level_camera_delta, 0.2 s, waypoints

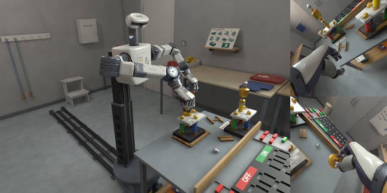R 217 474 931, 0 100 0, 84 0 -55, 4, tips 15 35 124, 16 63 125, 7 45 62, -10 42 56, -22 42 51. L 371 573 1473, 0 100 0, -68 0 73, 35, tips 15 -22 124, 24 -72 125, 6 -72 126, -10 -40 66, -21 -39 60. Base. Camera 775, -1 38 92, 100 3 0

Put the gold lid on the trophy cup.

R515463548500489500496t501510497i501490497m500500500r500500501l500500500 L500500500500500500501t500501500i500500500m500500500r500500500l500500500 B500500500
